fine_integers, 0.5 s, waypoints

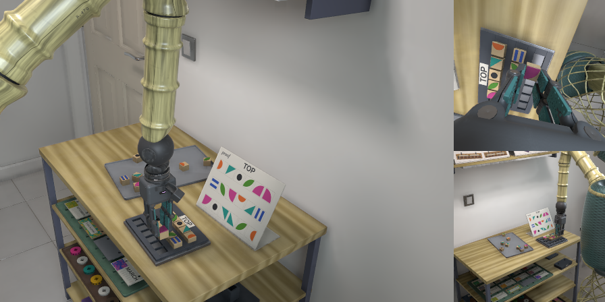R 424 -449 83, 1 0 -100, -82 57 -1, 25. Base. Camera -412 -933 825, 83 30 -47, 36 -93 4
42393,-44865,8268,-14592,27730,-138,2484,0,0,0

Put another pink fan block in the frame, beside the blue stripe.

40597,-45502,7061,-14613,27784,-163,1500,-1,1,-1
